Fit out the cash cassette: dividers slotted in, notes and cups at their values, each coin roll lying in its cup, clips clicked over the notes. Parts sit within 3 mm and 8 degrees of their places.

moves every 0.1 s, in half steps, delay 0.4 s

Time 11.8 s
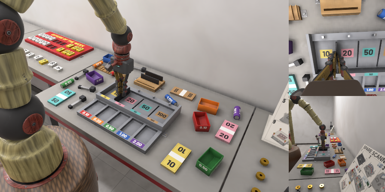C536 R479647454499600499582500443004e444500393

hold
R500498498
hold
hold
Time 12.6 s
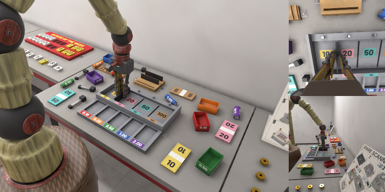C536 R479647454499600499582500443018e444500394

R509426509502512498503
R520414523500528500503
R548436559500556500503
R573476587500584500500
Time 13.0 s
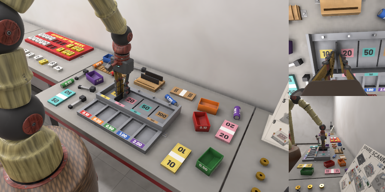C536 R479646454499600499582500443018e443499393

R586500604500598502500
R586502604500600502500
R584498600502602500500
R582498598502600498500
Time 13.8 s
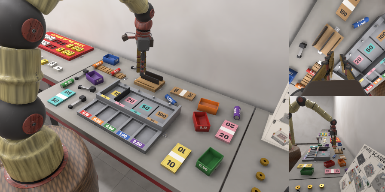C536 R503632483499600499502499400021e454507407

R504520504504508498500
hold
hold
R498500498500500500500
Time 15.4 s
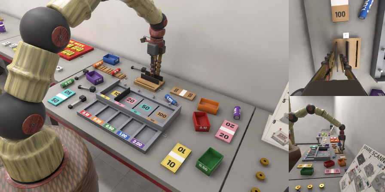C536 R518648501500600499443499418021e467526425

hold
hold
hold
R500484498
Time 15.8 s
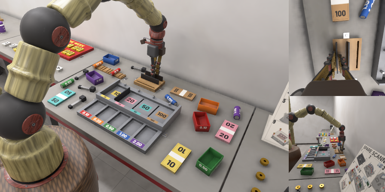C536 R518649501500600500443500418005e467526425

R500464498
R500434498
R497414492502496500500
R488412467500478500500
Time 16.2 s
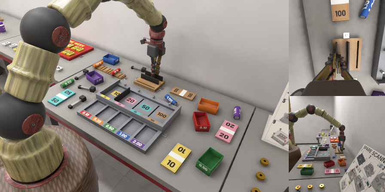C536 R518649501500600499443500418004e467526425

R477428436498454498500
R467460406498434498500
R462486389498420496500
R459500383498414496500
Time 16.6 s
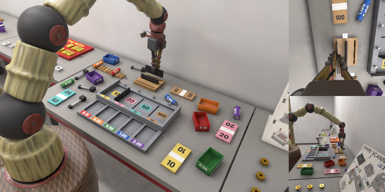C536 R518638501500600500444500417004e465521421

R457500383498412496500
R457500383498412498500
R457500383498412498500
R457502385500414496500
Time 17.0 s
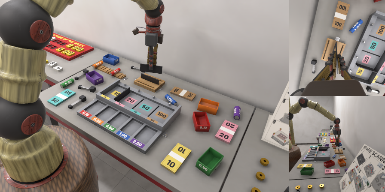C536 R511629483502600501485501401004e457507407

R462510393500418496500
R472536422498440498500
R485560455498466500500
R495562482
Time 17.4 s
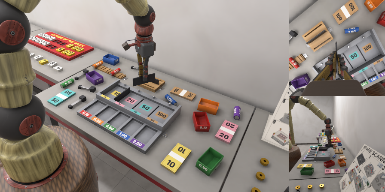C536 R504629462504600503541501409004e448497389

R500542496500496500500
R498516498
hold
R498494494
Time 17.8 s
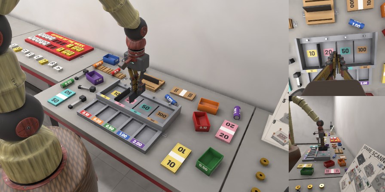C536 R496635442504600505580500440004e444495381

hold
hold
hold
R500498498
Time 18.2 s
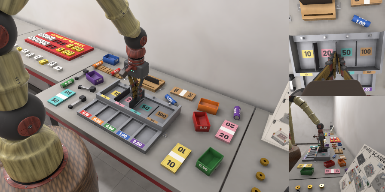C536 R496643442504600505582500443004e446497383

R500498498
hold
hold
R500502498
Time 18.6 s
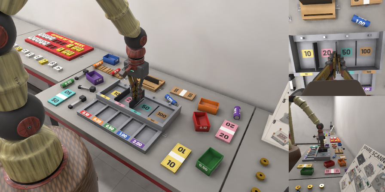C536 R496643442504600505582500443004e446497383

R500508498
R498510498
R498508498
R498504496
R498502494498500502500
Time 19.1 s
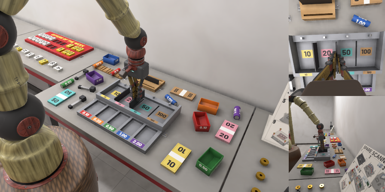C536 R496643442504600505582500443004e446497384

R498502494496500504500
R500504498492500505500
R500510500492500505500
R500512500494500504500
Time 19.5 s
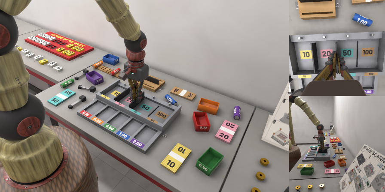C536 R496646442504600505582500443004e447498385

hold
R500500498
hold
hold
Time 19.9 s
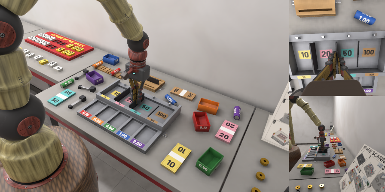C536 R496648442500600500582500443004e450500388

R500500496498500500512
R500498496
hold
hold
hold
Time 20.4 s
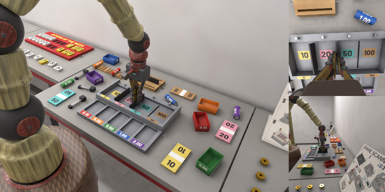C536 R496648442500600500582500443004e451500389

R498496498
hold
hold
hold
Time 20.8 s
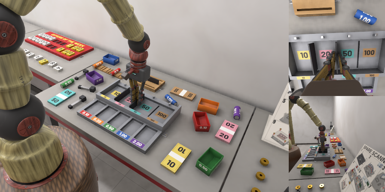C536 R496648442500600499582500443016e451501389

hold
hold
hold
hold
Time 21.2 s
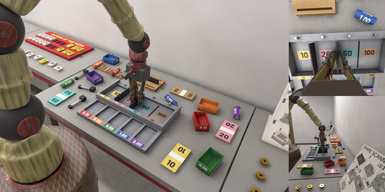C536 R496648442500600499582500443018e451501389

hold
hold
R498478496
R500456498502502500503
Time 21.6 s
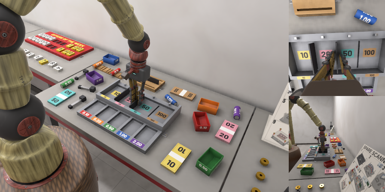C536 R496648442500600499582500443018e451501389

R503424508502510500500
R506408524502524500500
R519432561500554500500
R529470594500584500500
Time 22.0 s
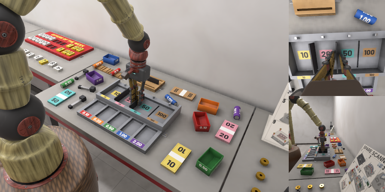C536 R496647442499600499582500443018e450500389

R535498614500598502500
R535500616500600500500
R534498612502602500500
R532496608504602500500
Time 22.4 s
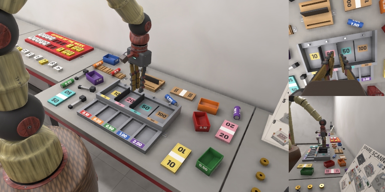C536 R498631448500600500569500428021e446496385

R532504604504596500500
R527514596502586500500
R519526563502558500500
R508532527502528498500
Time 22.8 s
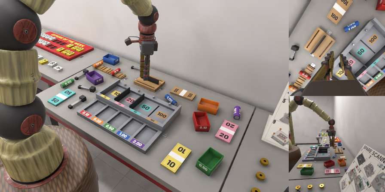C536 R506632473500600499503499400021e454504402

R500518504
R498502496
hold
hold
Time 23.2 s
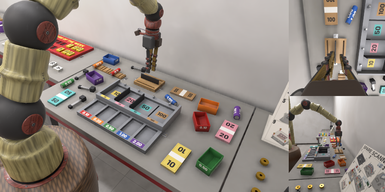C536 R511634491499600499448499414021e461515415

hold
R500498498
R500502496
R502514494
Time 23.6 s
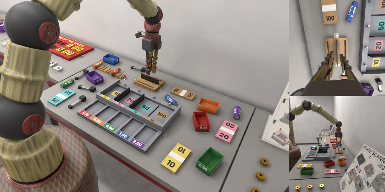C536 R511638493500600500443500418021e461516416

R502528494
R502542496
R500542498500500500479
R500530496
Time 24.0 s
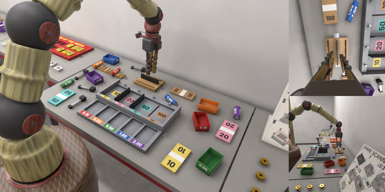C536 R512639493500600500443500418021e461516417

R500512496502500500500
R498502496
hold
hold
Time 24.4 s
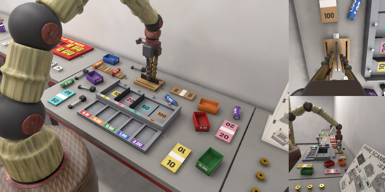C536 R512647493500600499443499418021e463520419

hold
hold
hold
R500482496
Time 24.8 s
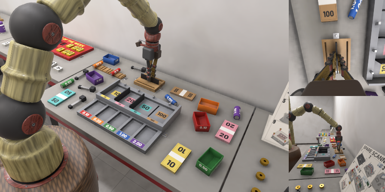C536 R512649493500600500443500418005e464520419

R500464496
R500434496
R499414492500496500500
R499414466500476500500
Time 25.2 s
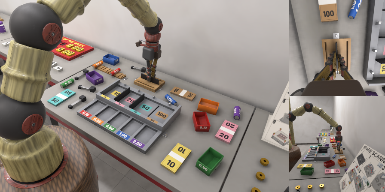C536 R512649493500600500443500418004e464521419

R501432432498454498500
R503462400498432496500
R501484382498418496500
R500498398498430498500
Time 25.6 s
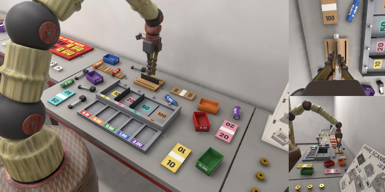C536 R512638492500600500444500417005e461515415

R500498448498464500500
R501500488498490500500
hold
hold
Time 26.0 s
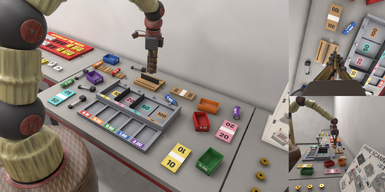C536 R512629474502600500486501401000e456504401

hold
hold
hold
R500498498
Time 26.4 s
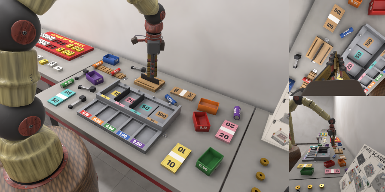C536 R513629468502600500502500400000e455503398

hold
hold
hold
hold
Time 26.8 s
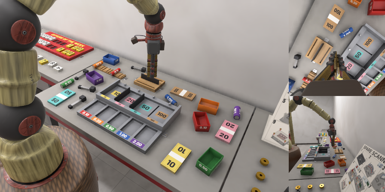C536 R513629467502600500502500400000e455503398

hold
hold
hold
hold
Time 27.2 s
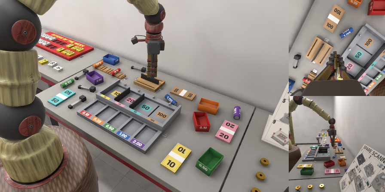C536 R513629467502600500502500400000e455503398

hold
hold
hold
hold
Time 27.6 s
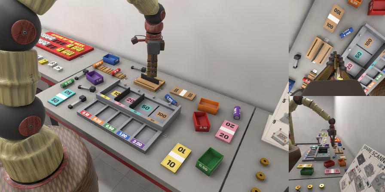C536 R513629467502600500502500400000e455503398

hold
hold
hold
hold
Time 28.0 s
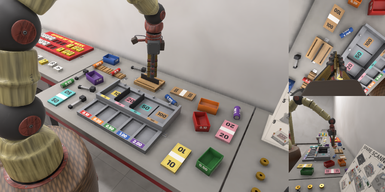C536 R513629467502600500502500400000e455503398

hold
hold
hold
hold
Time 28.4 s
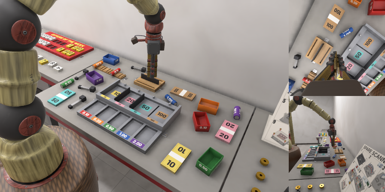C536 R513629467502600500502500400000e455503398

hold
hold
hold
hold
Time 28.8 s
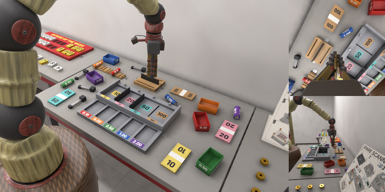C536 R513629467502600500502500400000e455503398

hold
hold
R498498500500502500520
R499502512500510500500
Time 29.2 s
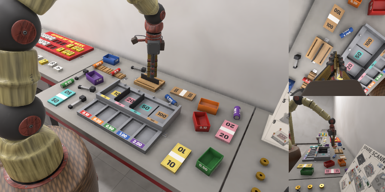C536 R513629467502600500502500400000e455503398

R498508528500522500500
R498516552502538502500
R497522570502552502500
R498524578502558502500
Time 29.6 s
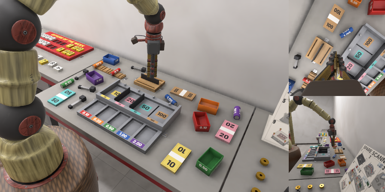C536 R513629468502600500501500400000e455503398

R498524574502558502500
R498518558502546502500
R497510538502530502500
R497502516502516500500
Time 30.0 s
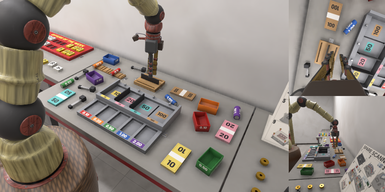C536 R512633478502600500476500403020e458508406

R498498502
hold
hold
R500508498
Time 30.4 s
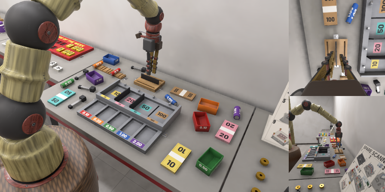C536 R512638492500600499444499417020e461515415

R502522498
R502538498
R500544498502500500480
R498538498
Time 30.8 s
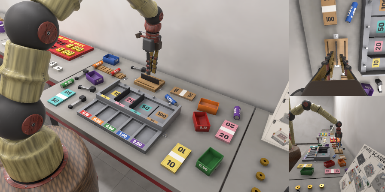C536 R512638492500600500443500418020e461516416

R500522496
R500506496
hold
hold
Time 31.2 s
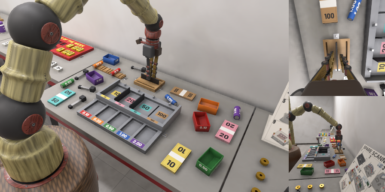C536 R512647493500600500443500418020e463519418

hold
hold
hold
R498482498
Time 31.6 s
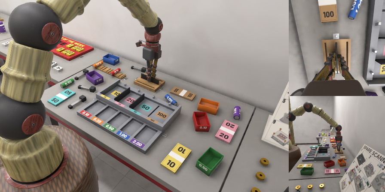C536 R512649493500600500443500418008e464520419

R498464498
R500434498
R499416490500496500500
R499414464498476500500
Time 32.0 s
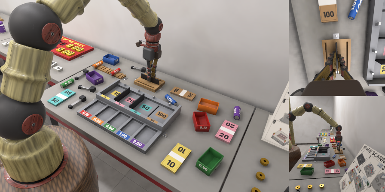C536 R512649493500600500443500418004e464520419

R501430432498454498500
R503460402498434498500
R503486381498420498500
R503500375498412496500
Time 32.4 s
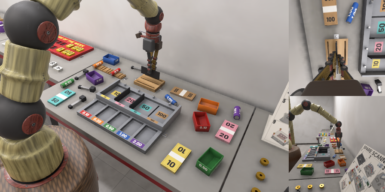C536 R512638492501600501444501417004e461515415

R501500376498412496500
R501498376498412496500
R501500376500412496500
R503504375500412496500
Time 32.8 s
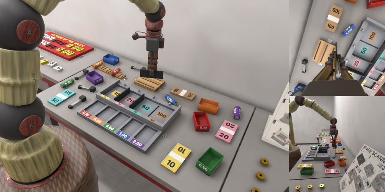C536 R513629470502600501494501400004e456505401

R501512384500418496500
R502538418498442498500
R501560456498468498500
R501560484498486498500
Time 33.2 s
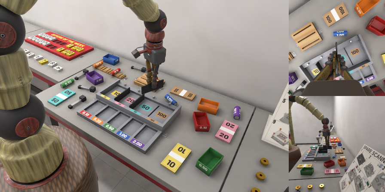C536 R513629444504600504555501417004e451497385

R500542494
R498518496
hold
hold
